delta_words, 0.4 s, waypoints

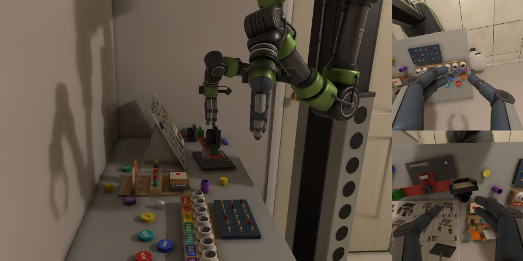R 60 348 1362, -2 100 -2, 15 -2 -99, 62, tips 0 -40 146, 12 39 146, -12 39 147. L 143 212 749, 0 100 0, -17 0 -98, 36, tips 0 27 146, 12 -26 147, -12 -26 147. Base. Camera 578, 1 28 96, 100 -2 0

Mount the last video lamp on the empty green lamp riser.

R left 90 up 20 away 110 tipaway 1 cw 27 tipleft 2t500500500i500500500m500501500 L left 1 near 1 close 1t500499500i500500500m500500500 B500500500
